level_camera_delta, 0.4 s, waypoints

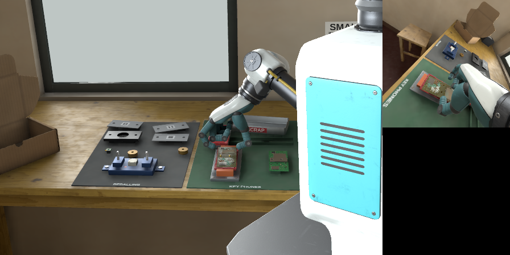R 56 596 1261, -2 99 -13, -99 0 12, 31, tips 16 15 107, 16 78 108, 6 43 74, -10 40 66, -22 39 60. Base. Camera 1429, -2 39 92, 100 5 0

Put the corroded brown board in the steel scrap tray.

R501522500500500500499t500500500i500500500m500500499r500500500l500500500 B500500500
